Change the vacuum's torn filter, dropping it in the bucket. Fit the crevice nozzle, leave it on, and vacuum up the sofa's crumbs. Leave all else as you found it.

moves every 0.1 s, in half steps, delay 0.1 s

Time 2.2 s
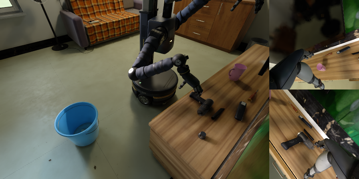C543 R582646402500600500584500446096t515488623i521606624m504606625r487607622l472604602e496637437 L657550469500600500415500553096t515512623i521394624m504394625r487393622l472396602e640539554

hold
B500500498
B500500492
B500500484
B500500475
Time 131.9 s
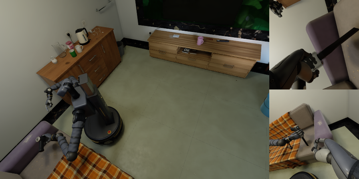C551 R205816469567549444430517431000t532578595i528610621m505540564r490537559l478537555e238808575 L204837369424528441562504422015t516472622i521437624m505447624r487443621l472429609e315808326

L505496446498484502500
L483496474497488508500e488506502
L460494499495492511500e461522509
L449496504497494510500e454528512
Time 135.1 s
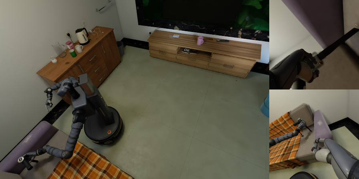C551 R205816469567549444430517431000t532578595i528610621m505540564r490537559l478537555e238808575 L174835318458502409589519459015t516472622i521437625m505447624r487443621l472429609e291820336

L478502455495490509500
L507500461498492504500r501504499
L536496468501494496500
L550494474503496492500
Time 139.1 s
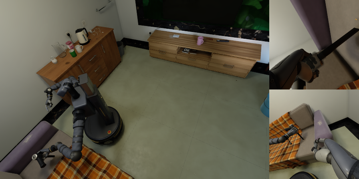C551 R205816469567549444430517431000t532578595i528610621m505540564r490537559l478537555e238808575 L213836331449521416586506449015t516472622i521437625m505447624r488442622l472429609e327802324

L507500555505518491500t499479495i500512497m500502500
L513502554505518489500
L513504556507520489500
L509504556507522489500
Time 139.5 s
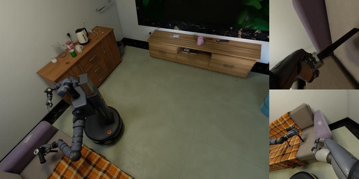C551 R205816469567549444430517431000t532578595i528610621m505540564r490537559l478537555e238808575 L214837343440528425578503438016t516473623i522437625m505447625r488442622l473429609e328800324

L507504555505522489500t499478493i499511497m500504498
L507504555505520489500
L508506547507518489500
L515502512505508493500
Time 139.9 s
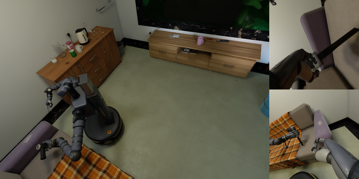C551 R205816469567549444430517431000t532578595i528610621m505540564r490537559l478537555e238808575 L215839356431537437567500426014t516472623i521437624m504447625r488442622l473429609e328799324

L519498474501494496500
L522498456500486500500
L524498453500486500500
L524498453498486500500
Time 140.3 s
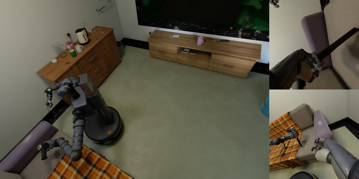C551 R205816469567549444430517431000t532578595i528610621m505540564r490537559l478537555e238808575 L220839351435540435571500429014t516472622i521437624m504447625r488442622l473429609e333794324

L523498461498488500500
L526504485505498495500
L531508510509506489500
L532510520510510487500
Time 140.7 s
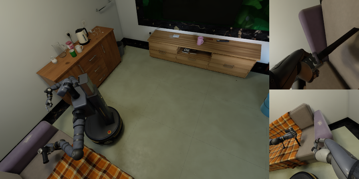C551 R205816469567549444430517431000t532578595i528610621m505540564r490537559l478537555e238808575 L226840345439543433574499432014t516472622i521437624m504447625r488442622l473429609e339789325

L530506520508510487500
L519484512505506491500
L507460505
L508462499507496493500
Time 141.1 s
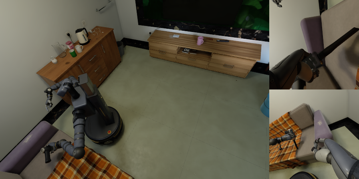C551 R205816469567549444430517431000t532578595i528610621m505540564r490537559l478537555e238808575 L230839349439551439569498428014t516472622i521437624m504447625r488442622l473429609e343784326

L512478498512490485500
L516492498514484482500
L520502499519482478500
L525508497521482475500
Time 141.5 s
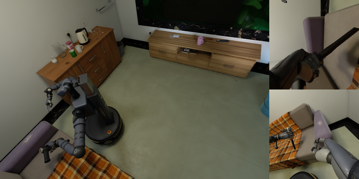C551 R205816469567549444430517431000t532578595i528610621m505540564r490537559l478537555e238808575 L235836348453565441576496435014t516472622i521437624m504447625r488442622l473429609e344782326

L525508497519482474500
L523508497519482476500
L521508497519482476500
L523508497521482475500
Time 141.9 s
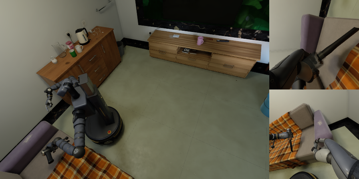C551 R205816469567549444430517431000t532578595i528610621m505540564r490537559l478537555e238808575 L240839347472579446583491444014t516472622i521438624m504447625r488442622l473429609e343783326

L523508497521482475500
L521508495519482476500
L521510495519480476500
L523510495519480474500
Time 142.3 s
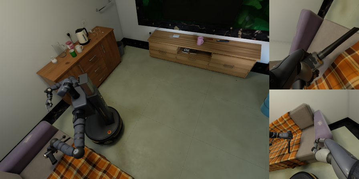C551 R205816469567549444430517431000t532578595i528610621m505540564r490537559l478537555e238808575 L246841347495590458587484454014t516472622i521438624m504447625r488442622l473429609e341784325

L521510495519482474500
L521510495519482476500
L523510495519482476500
L523510493519482476500
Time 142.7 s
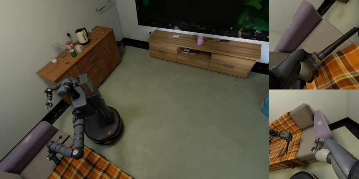C551 R205816469567549444430517431000t532578595i528610621m505540564r490537559l478537555e238807575 L251845346518595474589473464014t516472622i521438624m504447625r488442622l473429609e339786325

L521510493519482476500
L521512493519482476500
L523512493519482474500
L523512493519482474500
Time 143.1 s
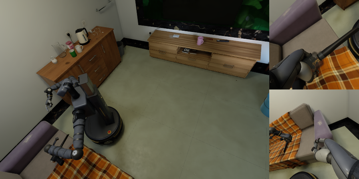C551 R205816469567549444430517431000t532578595i528610621m505540564r490537559l478537555e238807575 L257847345538592493588462471014t515472622i521438624m504447625r488442622l473429609e337788324

L523514493519482476500
L523514493517482476500
L523514493517482476500
L523514495519482476500
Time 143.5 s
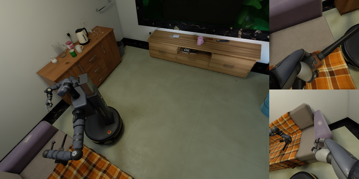C551 R205816469567549444430517431000t532578595i528610621m505540564r490537559l478537555e238807575 L263851344554583513583450476014t515472622i521438624m504447625r488442622l473428609e335791324

L523512495517482478500
L515506496510490485500
hold
hold
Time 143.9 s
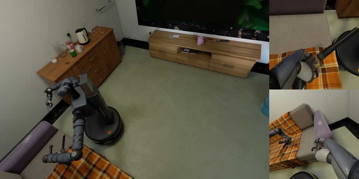C551 R205816469567549444430517431000t532578595i528610621m505540564r490537559l478537555e238807575 L267853344563573528578442477014t515472622i521438624m504447625r488441622l473428609e334792324

R516490468500508488500 L475474523493488505500
R535482434499518476500 L451452548489476509500
R542480423499522474500 L444442557487472510500
R540480424499524474500 L444444557487472510500
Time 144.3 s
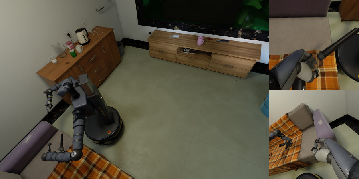C551 R209813459567541438426526437000t532578595i528610621m505540564r490537559l478537555e235808571 L260846351556577531582444489014t514472622i521438624m504447625r488441622l472428609e332793323

R540480424498524471500 L444446557489472509500t501479494i500510497r500505498e464508495
R540480422498524471500 L444450559489470509500
R540478422498524471500 L444454559487470508500
R540478424500524472500 L444460559489470511500t502479494i499508498
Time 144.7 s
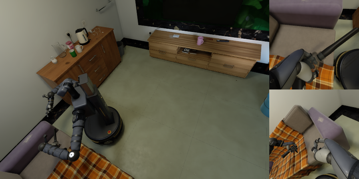C551 R218808442562527426423541450000t532578595i528610621m505540564r490537559l478537555e227809563 L247835364543583535586451513014t515472622i522439624m504447625r487442621l472428609e321796323

R539482428499522474500 L444466561489470511500
R541488433499518478500 L444470563489470509500
R540496439500512486500e466510435 L442474563489470509500
R540502443499508492500 L442476561487470510500
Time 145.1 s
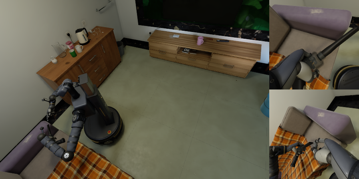C551 R227804426555516418426554461000t532578595i528610621m505540564r490537559l478537555e219811549 L234829378528589536584459536014t516472622i521438624m504447625r487442621l472428609e303800326

R539508447 L444476563487470510500
R538510454500502498500 L443476565489470509500
R523506475 L442476563489470509500e399478546
R507502493 L446476560489472509500e414454539
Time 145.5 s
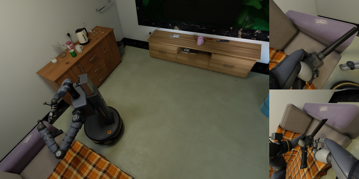C551 R235806414553514416426556463000t532578595i528610621m505540564r490537559l478537555e215815537 L220824392513594533576470558014t516472622i521438624m504447625r487442621l472428609e280799334

L469484536491482507500e451462524
L491494511e483486510
Le498498502
L500498498502500498500
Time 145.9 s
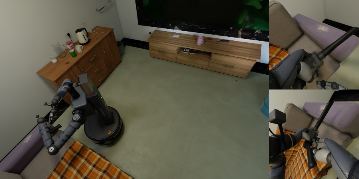C551 R235806414553514416426556463000t532578595i528610621m505540564r490537559l478537555e215815537 L214822398505596529570476567014t516472622i521438624m504447625r487442621l472429609e274795338

L500498500
hold
hold
R512506487500500502500
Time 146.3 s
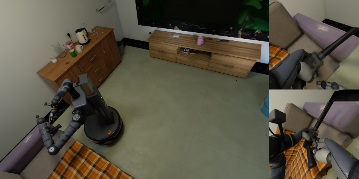C551 R235806414553514416426556463000t532578595i528610621m505540564r490537559l478537555e215815537 L214822398505595530570475567014t516472622i521438624m504447625r487442621l472429609e274795337

R521512476499500504500
R524512473499500504500
R521508476499500504500
R517506480 Lt499479494i500509498m500505498
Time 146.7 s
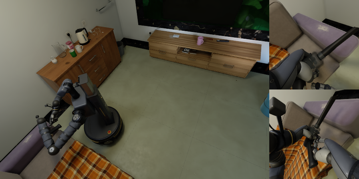C551 R240808409552516416424554463000t532578595i528610621m505540564r490537559l478537555e215819530 L214822398505595530570475567014t516472622i521438624m504447625r487442621l472429609e274795337

R514506484
R512504487
R511504489
R511504489
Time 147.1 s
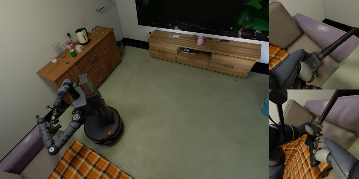C551 R242809406552516416424553463000t532578595i528610621m505540564r490537559l478537555e215821526 L214822398505595530570475567014t515472622i521438624m504447625r487442621l472428609e274795337

R512502487
Ri500499501 L500496502
Ri500498501 Lt504479495r501505499l500502500
Ri500497501
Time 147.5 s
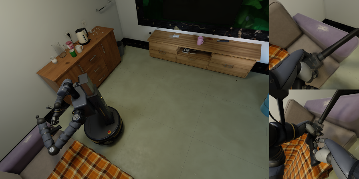C551 R243810405551516416424553464000t532578595i529612621m505540564r490537559l478537555e215822524 L214822397505595530571475566014t512472622i521439624m504447625r487441622l472427609e274795337

hold
R502500498i500497501 Lt505478494i500507499m500504498r500506498
R495496509i500496502e498490518
R485492522e498482534
R478490531e500482544 Lt504478494i499510497
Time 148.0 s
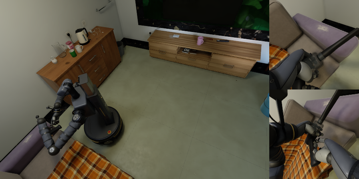C551 R242809406552516416424554464000t532578595i529610622m505540564r490537559l478537555e215820527 L214822398505595530571475566015t515472623i522437625m504447625r487441622l472427609e274795337

R469490538i501500500e503480555
R457486553500498502500i500502499e509470574
R449486568499496504500e517460591 L502498500499500496500
R447496580500490512500e529460603 L504500501491506489500t501479494l500502500e490480503
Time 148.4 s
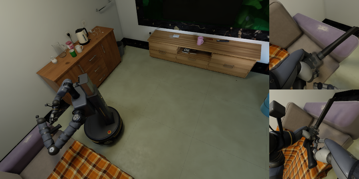C551 R234807416553516417424553462000t532578595i529609622m505540564r490537559l478537555e217813543 L214822398505595530570475567014t516472623i521438624m504447625r487442621l472428609e274795338

R447506584502484518500 L504502501486512484500e485460506
R449510586501480522500 L504502502484512482500e478456513
R450514588501478526500 L504502501484512482500e480462512
R452516589501476526500 L502500498489508489500
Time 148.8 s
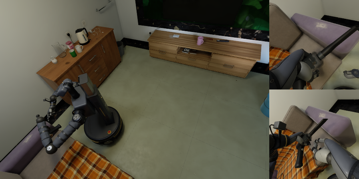C551 R223809435559525423422542454000t532578595i529610621m505540564r490537559l478537555e226806563 L216823398518596520572473564014t516472623i521438624m504447624r487442621l472429609e270786340

R455516587503476527500
R455516585503476527500 Lt500479494l501502499
R453516585503474527500
R453516587502474529500
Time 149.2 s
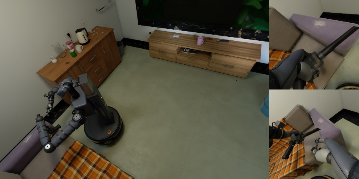C551 R212813455565539435424528441000t532578595i529610621m505540564r490537559l478537555e235805573 L216823397521596516573473563014t516472623i521438624m504447624r487442621l472429609e269786340

R457516581501478526500
R476510549500486516500
R494502515
hold
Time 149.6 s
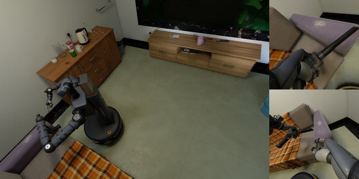C551 R205816470567549444429517431000t532578595i529610621m505540564r490537559l478537555e238804576 L216823397521596516573473563014t516472623i521438624m504447624r487442621l472429608e269786340

hold
hold
R500500500 Lt499479494m501504498r501504499l501502500
hold
B500500497
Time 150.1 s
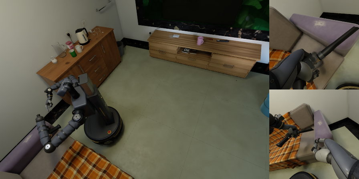C551 R205816469567549444430517431000t532578595i529610621m505540564r490537559l478537555e238804576 L216823397521596516573473563014t516472623i521438624m504447624r487442621l472429608e269786340

B500500492
B500500487
B500500483
B500500480
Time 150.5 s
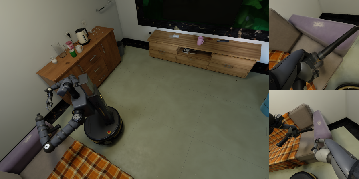C551 R205816472565549442428517433000t532578595i529610621m505540564r490537559l478537555e242804578 L214823400522596516575473561014t516472623i521438624m505447624r487442622l472429608e265786342

L500498502 B500500476
B500500472
B500500468
R502500502 B500500464
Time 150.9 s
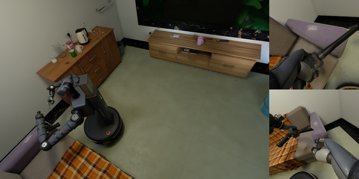C551 R206816482560549437423517439000t532578595i529610621m505540564r490537559l478537555e252804585 L209823409523596514579473555014t516472623i521438624m505447624r487442622l472429608e255786347

B500500461
B500500457
B500500454
L500496502 B500500450
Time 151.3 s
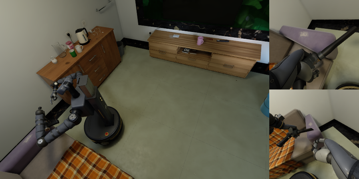C551 R210816498551549429415517451000t532578595i529610621m505540564r490537559l478537555e269804593 L203823426525596511586473543014t516472623i521438624m505447624r487442622l472429608e240786357

B500500447
B500500444
B500500442
B500500438
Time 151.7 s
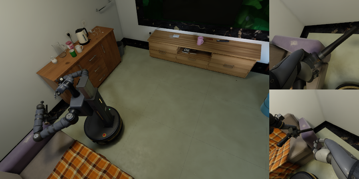C551 R217816517538549422407517466000t532578595i529610621m505540564r490537559l478537555e292804600 L198823447526596506592473527014t516472623i521438624m505447624r487442622l472429608e223786373

B500500435
B500500433
B500500431
B500500428
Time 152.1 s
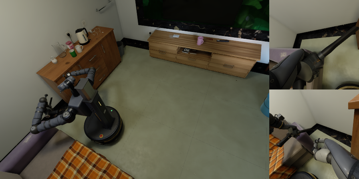C551 R231816537521549415402517486000t532578595i529610621m505540564r490537559l478537555e320804603 L197823473527596501596473508014t516472623i521438624m505447624r487442622l472429608e206786395

B500500426
R502500502 B500500424
B500500422
B500500420
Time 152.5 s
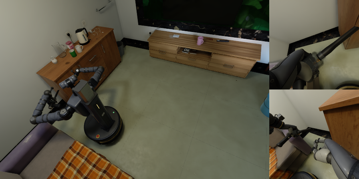C551 R250816557500549413402517509000t532578595i529610621m505540564r490537559l478537555e353804600 L202823502526596494595473485014t516472623i521438624m505447624r487442622l472429608e193786424

B500500419
B500500418
B500500416
B500500415
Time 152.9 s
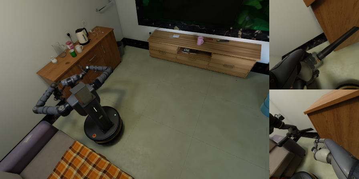C551 R273816570481549415406517531000t532578595i529610621m505540564r490537559l478537555e386804587 L214823527524596489590473464014t516472623i521438624m505447624r487442622l472429608e187786458

L502498500498502500500m500503499r501506498 B500500415
B500500415
B500500414
B500500414
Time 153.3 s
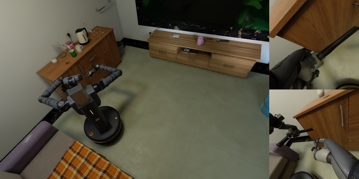C551 R302816579460549423418517554000t532578595i529610621m505540564r490537559l478537555e416804566 L234823553521596482577473442014t516472623i521438624m505447624r488442621l472429608e190786493

B500500414
B500500414
B500500415
B500500416
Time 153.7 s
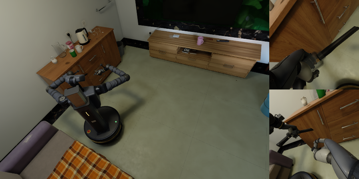C551 R333816580441549436435517574000t532578595i529610621m505540564r490537559l478537555e440804537 L261823573515596477558473424014t516472623i521438624m505447624r488442621l472429608e203786527

B500500416
B500500417
B500500419
B500500421
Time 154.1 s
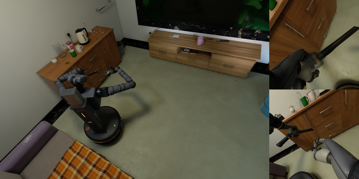C551 R362816573426549453456517588000t532578595i529610621m505540564r490537559l478537555e455804505 L291823585509596474537473411014t516472623i521438624m505447624r488442621l472429608e222786555

B500500422
B500500424
B500500426
B500500428
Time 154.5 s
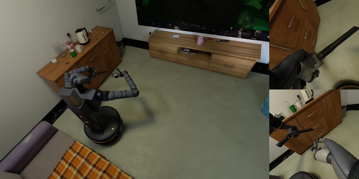C551 R387816560417549472478517596000t532578595i529610621m505540564r490537559l478537555e460804472 L320823589502596473515473405014t516472623i521438624m505447624r488442621l472429608e247786575

B500500430
B500500433
R498498500 B500500436
B500500438
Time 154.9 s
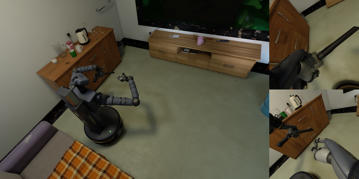C551 R406816544413549491499517599000t532578595i529610621m505540564r490537559l478537555e459804443 L347823586496596473494473404014t516472623i521438624m505447624r488442621l472429608e272786589

L498496500 B500500441
B500500444
B500500448
B500500451
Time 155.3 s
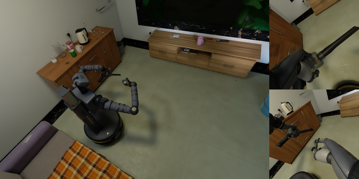C551 R419816528413549506517517597000t532578595i529610621m505540564r490537559l478537555e453804419 L368823579492596474477473407014t516472623i521438624m505447624r488442621l472429608e294786595

B500500454
B500500457
B500500461
L498498502500498500500 B500500465
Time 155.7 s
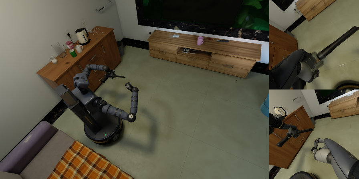C551 R427816513415549518530517594000t532578595i529610621m505540564r490537559l478537555e446804402 L384823572488596476464473411014t516472623i521438624m505447624r488442621l472429608e312786598

B500500469
R500500502 B500500473
B500500476
B500500480
